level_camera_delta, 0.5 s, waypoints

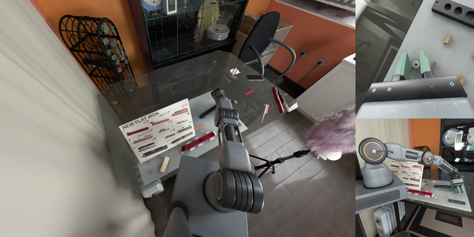R 400 794 564, 60 74 -30, -45 0 -89, 22. Base. Head 12 58. Camera 828, 0 85 53, 100 0 0

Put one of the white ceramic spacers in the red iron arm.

R500500500499500501491 B500500500
